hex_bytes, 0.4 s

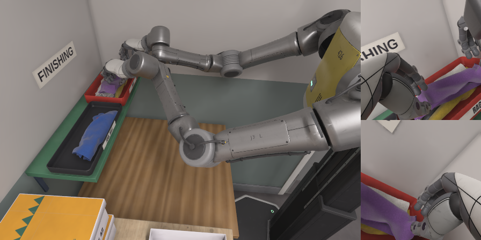R -230 455 915, -31 92 22, -83 -38 40, 21, tips 16 32 134, 25 70 135, 7 69 135, -11 70 131. L -247 459 759, -25 89 38, 86 38 -33, 21, tips 16 -32 135, 25 -69 135, 7 -69 136, -11 -70 131. Base. Camera 885, 3 66 75, 100 -4 0

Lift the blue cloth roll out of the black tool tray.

80483A7318D87BD7D6BD47FF7EE80080081A80080182A80080081B80081C7C072A7358667A9BF67FD81F8008007E68008007ED8008007ED800800800800
